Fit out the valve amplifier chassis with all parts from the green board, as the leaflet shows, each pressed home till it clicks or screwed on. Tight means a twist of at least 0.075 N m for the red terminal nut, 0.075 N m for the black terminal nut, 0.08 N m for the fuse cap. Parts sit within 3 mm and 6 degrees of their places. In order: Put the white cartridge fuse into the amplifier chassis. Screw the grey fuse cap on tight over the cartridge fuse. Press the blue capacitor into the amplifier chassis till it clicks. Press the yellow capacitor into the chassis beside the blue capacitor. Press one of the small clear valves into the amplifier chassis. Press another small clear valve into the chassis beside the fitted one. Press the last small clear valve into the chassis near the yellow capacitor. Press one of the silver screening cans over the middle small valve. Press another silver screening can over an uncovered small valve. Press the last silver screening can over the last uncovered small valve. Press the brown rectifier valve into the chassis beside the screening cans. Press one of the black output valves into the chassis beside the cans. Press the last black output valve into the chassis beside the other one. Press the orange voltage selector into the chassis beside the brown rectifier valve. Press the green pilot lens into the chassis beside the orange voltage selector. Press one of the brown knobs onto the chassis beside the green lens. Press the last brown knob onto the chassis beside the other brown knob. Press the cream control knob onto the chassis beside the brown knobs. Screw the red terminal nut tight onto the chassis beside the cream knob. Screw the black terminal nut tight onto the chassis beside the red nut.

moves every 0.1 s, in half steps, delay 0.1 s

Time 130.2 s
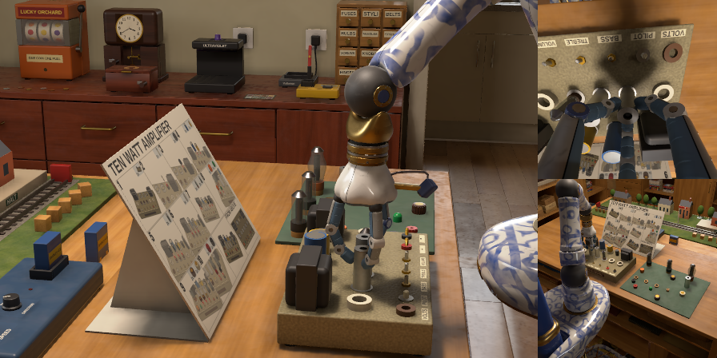C517 R534622545499600500432499427020t500482645i516510645m485509645e596512572

hold
hold
R502502501
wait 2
R502500501501500498500
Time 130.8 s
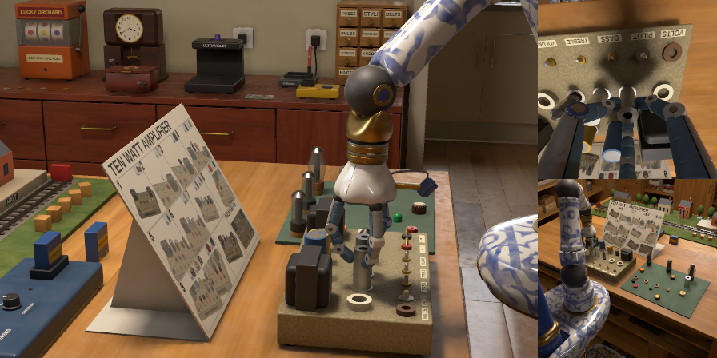C517 R534622545499600499432499427020t500482645i516510645m485509645e596512572

Rt500519490i474484482m525485482
Rt500514493i480487488m519488488
Rt500510496i485490492m514491492
R502500501t500503499i493495497m506495497
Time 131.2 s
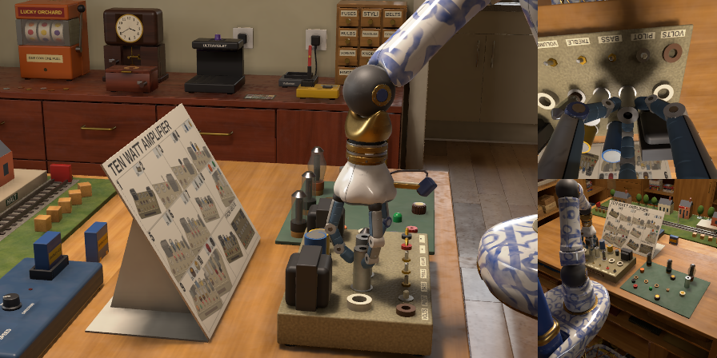C517 R534622545500600500432500427023t500481645i517511646m484510646e596512572

Rt500503499i494495497m506496497
Rt500502499i495496498m504497498
R502500501t500501499i498498499m502499499
R502498501t500500499i499500500m501500500
Rt500499500i501500500m500500499
R502492501t500498500i501500499m499500499
R502472510t500497500i502501499m499500499
R505452521500502500500m499500500
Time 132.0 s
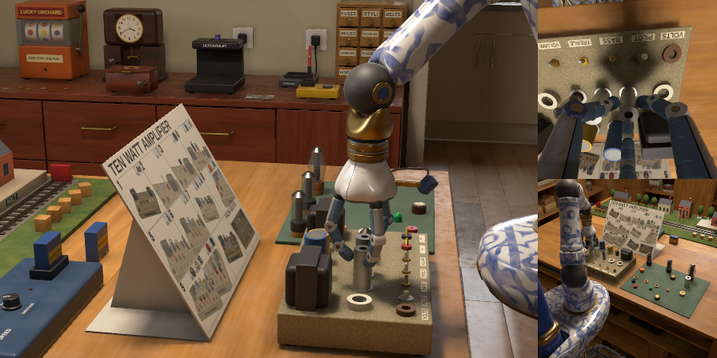C517 R535619546500600500432500427028t500478645i520512646m482511646e598511573

R510452553500506500500t500498500i502501500m498501500
R517464582500512500500m497502501
R521484598500514500500t500498501m496502500
R520500602500514500500t500497501i502500500m497501500
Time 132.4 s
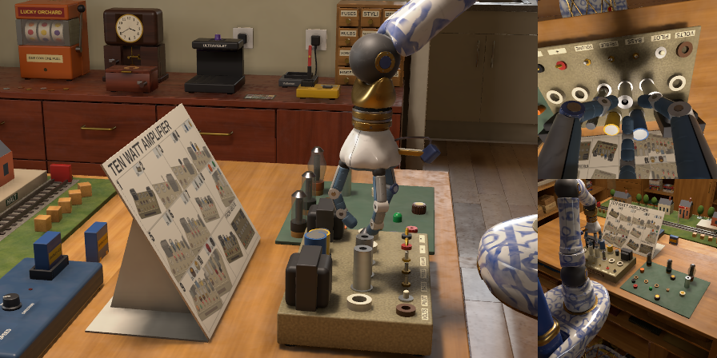C517 R538611562499600500427499432033t500476645i522513646m479513646e606507581

R520506604502514500500t500497501m498501500
R520506604501514498500i501500501
R522506604501512498500
R520506606502512500500
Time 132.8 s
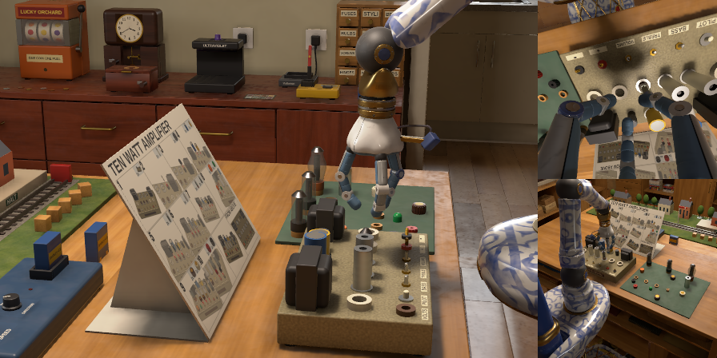C517 R543613584500600499420500439037t500474646i523513647m477513646e611505587

R519506607502514500500
R516506603502514500500
R512508604502514500500
R510506606502514500500
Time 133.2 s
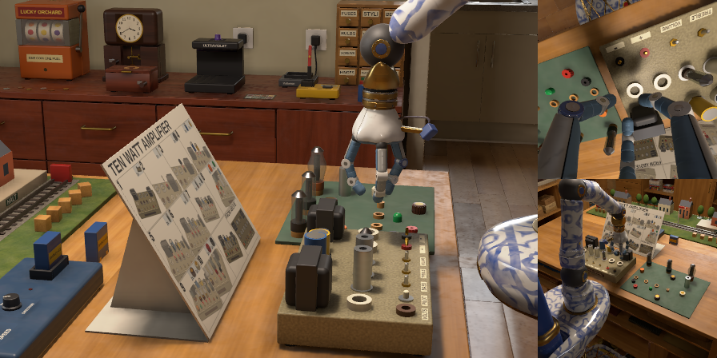C517 R547614607500600499415500448037t500474646i523513647m477514646e611504591

R506506605502514500500
R504506606502514500500
R500506607502512500500
R498506607502514500500
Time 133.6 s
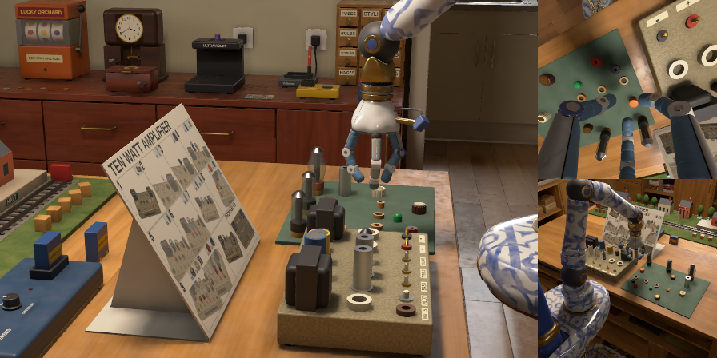C517 R548616630500600499410500457037t500474646i523513647m477514646e606507597

R494506606502514501500
R491506605500512502500
R489506605500512500500
R487508606502514500500e452532540
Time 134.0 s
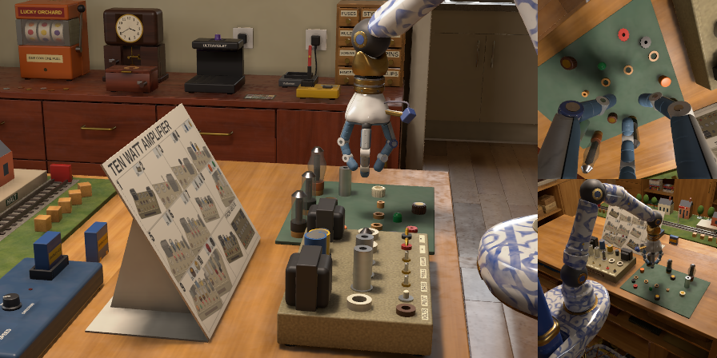C517 R547617653500600499406500466037t500474646i523513647m477514646e597512606

R487508604502514501500
R487506604502514501500
R486506606502514501500
R485508604502514501500
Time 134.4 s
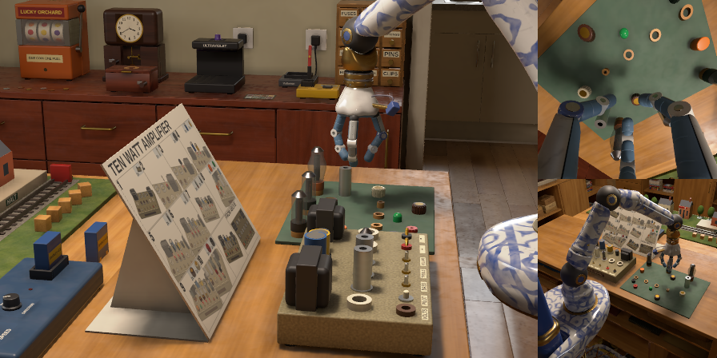C517 R544619676500600499403500476037t500474646i523513647m477514646e588521618

R487514595502512501500
R488520583502512501500
R490524554
R495522524
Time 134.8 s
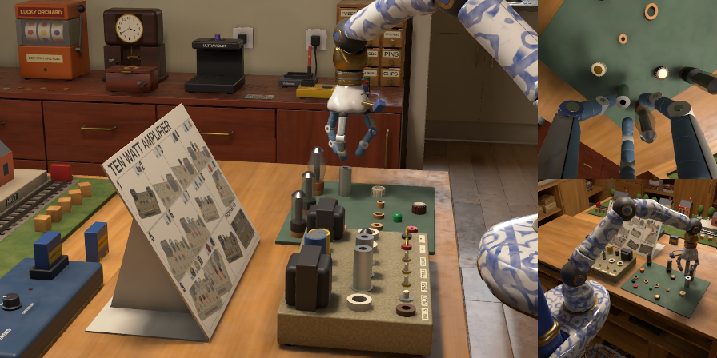C517 R542622693500600499401500484037t500474646i523513647m477514646e583529627

R497514507
R499506502
R498500500500500500500
hold
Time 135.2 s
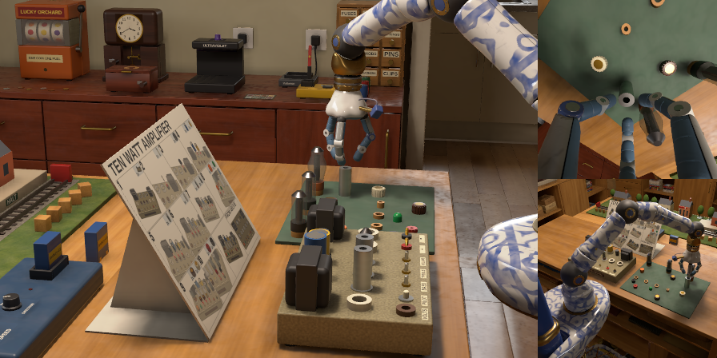C517 R542625695500600500401500484037t500474646i523513647m477514646e582533630

R500500500
hold
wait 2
R502520500
R504540501
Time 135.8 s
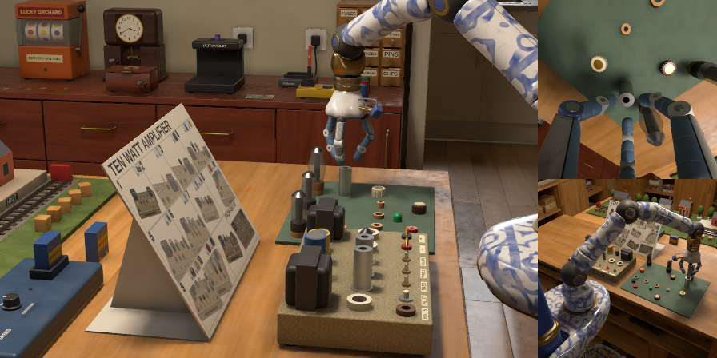C517 R542626695500600500401500484037t500474646i523513647m477514646e582533631

R502542501
R502532501t500502501i497498500m501499501
R500516500t500504501i495497500m503498501
R500506500t500505500
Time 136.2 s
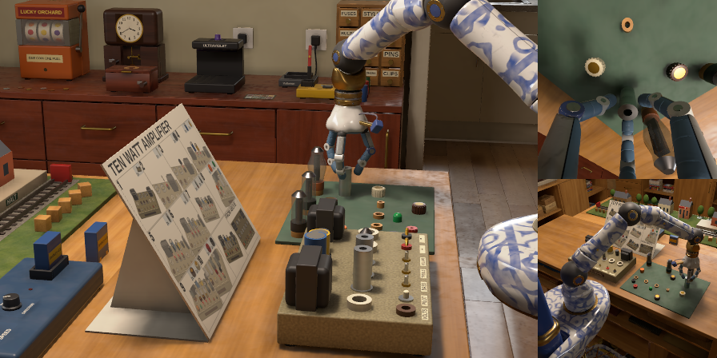C517 R542633695500600500401500484035t500474647i522512647m478513647e581535632

Rt500506500i495497500m505497500
R500500500t500506500i495497500m505497500
Rt500505500i495497500m505497500
Rt500505497i492496496m507496496
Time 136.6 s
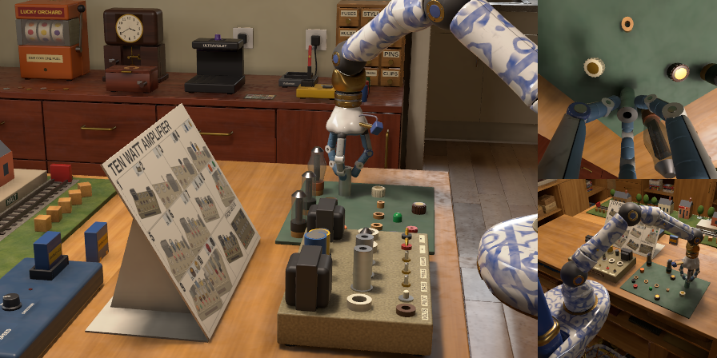C517 R542634695500600500401500484024t500481648i517510648m482511648e580536632

Rt500516492i479488487m520488488
Rt500525485i468482476m531482477
Rt500528483i466481473m534481474
hold
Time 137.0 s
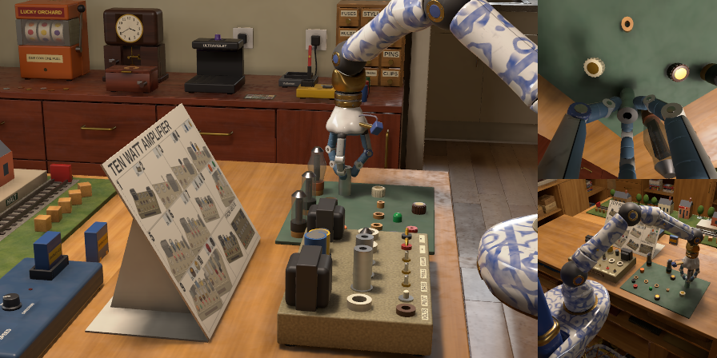C517 R542634695500600500401500484020t500483646i516509646m483510646e580536632

R500496498t500526484
R501474494
R500448484t500525485
R500438455500492500500
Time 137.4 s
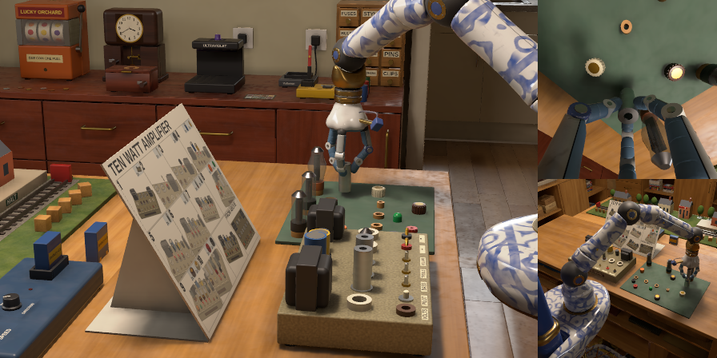C517 R542630694500600500401500484020t500483645i516509646m483510646e581534631

R499442426500484500500e519446440
R497458406500482500500
R497472398500480498500
R498478396498480499500
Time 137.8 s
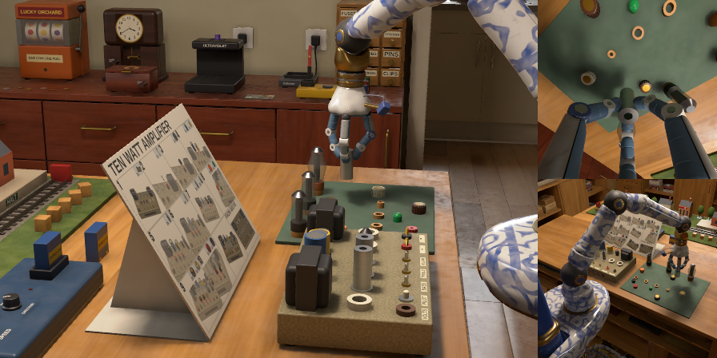C517 R541619675500600501404500471020t500483645i516509646m483510646e587521616

R498480394498480499500
R498480394500478498500
R498480394500478498500
R498480394498480499500
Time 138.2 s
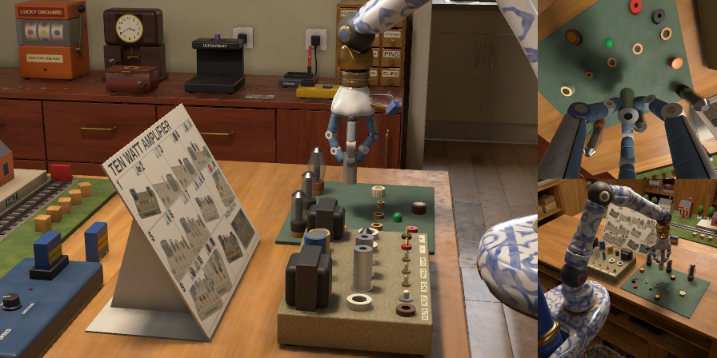C517 R541614652500600501410500457020t500483645i516509646m483510646e595512605

R498480394498480499500
R498480396498480499500
R498480394498480500500
R496480394498480500500
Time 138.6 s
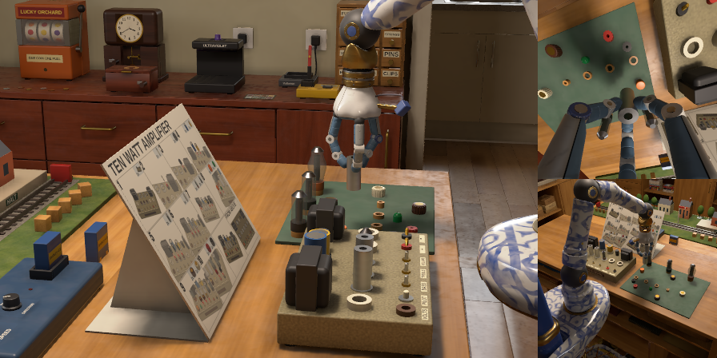C517 R540610629500600500417500444020t500483645i516509646m483510646e604507596

R498480394500480498500i466481472m534482474
R498480396500480498500
R496480396498480500500
R498480396498480500500
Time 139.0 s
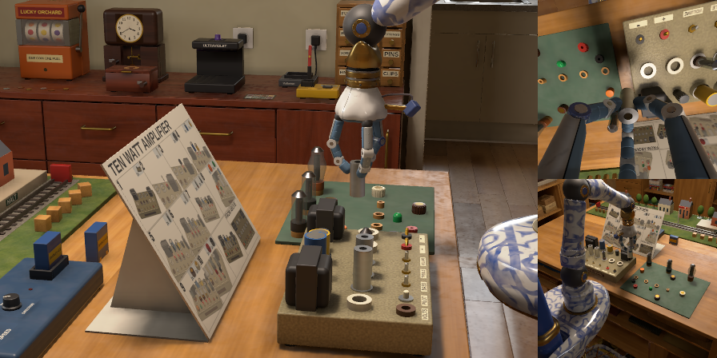C517 R539606606500600501427500432020t500483645i515509646m483510646e610505591

R498480394498480499500
R498480394498480499500
R497482398498480500500
R498490404498480500500
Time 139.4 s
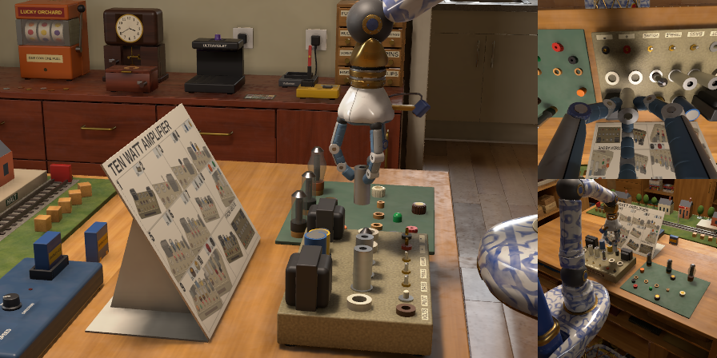C517 R539602586500600500437500423020t500483645i515509646m483510646e613504588

R499498414498480499500
R497508441
R500516473500496500500
R500512490
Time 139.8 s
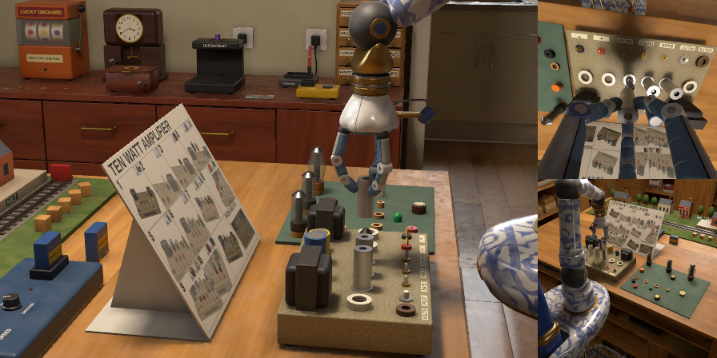C517 R538602571500600500446500416020t500483645i515509646m483510646e611505585

R499506496
R500502500498500500500
hold
hold
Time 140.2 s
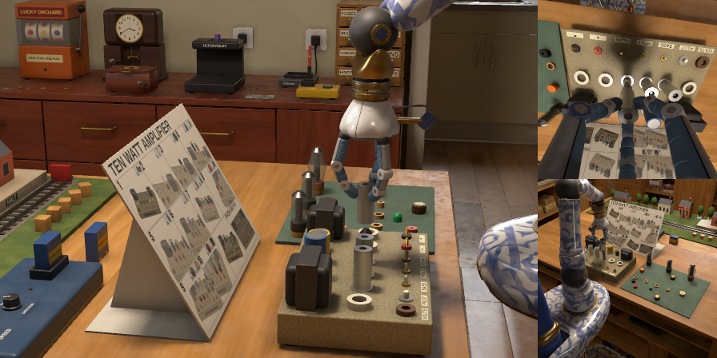C517 R538604570500600500446500416020t500483645i515509646m483510646e610505585

R500500500
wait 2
R502500501499500502500
R507502503497500503500t500524486m535483474
R507504503495500503500
R502508501
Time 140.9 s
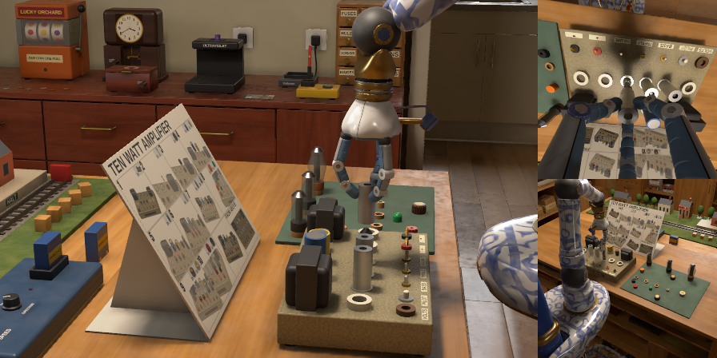C517 R539604570499600498446498416020t500483645i516509646m483510646e612505585

R500510500
R500510500
R500510500
R500510500
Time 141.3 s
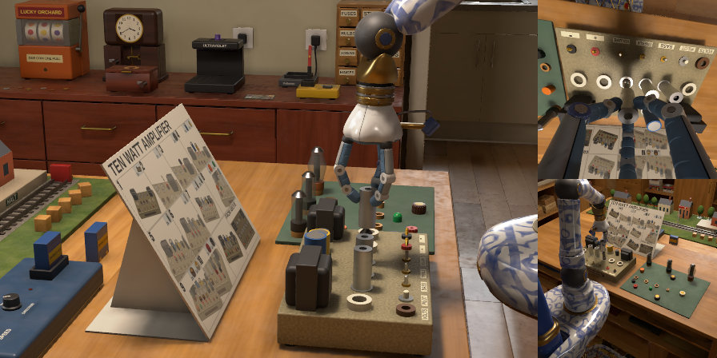C517 R539606570498600497446496416020t500483645i516509646m484511646e611505585

R500510500
R500510500
R500510500
R500510500
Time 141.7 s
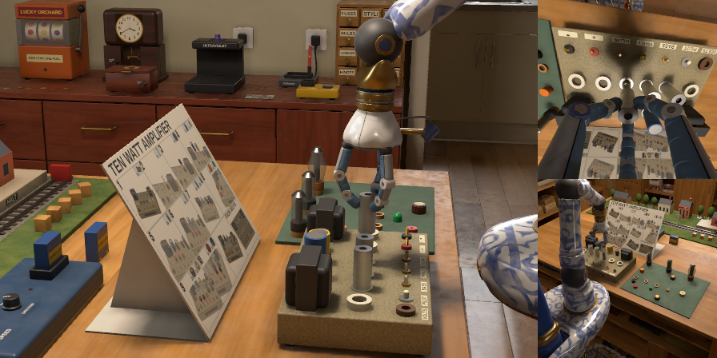C517 R539608570498600497446496416020t500483645i516509646m484511646e610505585

R500510500
R500510500i465483472
R500510500
R500510500
